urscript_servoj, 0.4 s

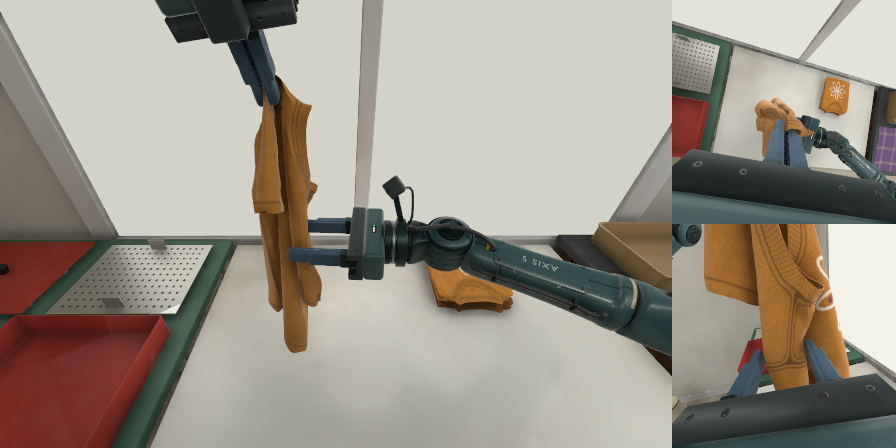R joints 65 39 -75 103 -35 23 -77, 468 50 1084, 12 99 -5, 99 -12 4, 56. L joints 128 28 -88 88 -74 92 63, 478 79 1289, 41 -13 -90, -3 -99 13, 3. Torso joints 413. Base. Head 0 35. Camera 117 0 1358, 82 0 -57, 0 -100 0
servoj([1.1294, 0.6809, -1.3028, 1.8010, -0.6066, 0.4029, -1.3409]) # right
rq_move(124) # right
servoj([2.2415, 0.4898, -1.5303, 1.5417, -1.2892, 1.6144, 1.1049]) # left
rq_move(248) # left
set_torso([0.413])
set_base([0.000, 0.000, 0.0000])
set_head([-0.0009, 0.6115])

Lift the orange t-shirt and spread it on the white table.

servoj([1.1250, 0.6889, -1.2935, 1.7964, -0.5955, 0.4313, -1.3395]) # right
rq_move(136) # right
rq_move(243) # left
